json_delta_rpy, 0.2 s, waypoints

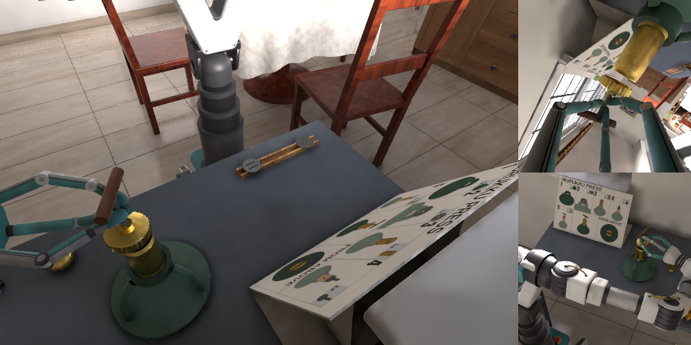R 521 -333 250, 26 97 0, -97 26 -2, 6, tips 0 -8 198, 10 5 200, -7 6 200. Camera 792 -283 560, -59 32 -74, 47 88 2

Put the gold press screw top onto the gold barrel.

{"arm": {"position": {"x": 0.1, "y": 1.8, "z": -3.3}, "rotation": {"roll": 1.0, "pitch": 2.1, "yaw": 0.0}, "grip": 0.05, "thumb": {"thumb_x": 0.0, "thumb_y": 16.8, "thumb_z": -6.6}, "index": {"index_x": 0.5, "index_y": -10.0, "index_z": -2.2}, "middle": {"middle_x": -5.2, "middle_y": -9.1, "middle_z": -0.5}}}
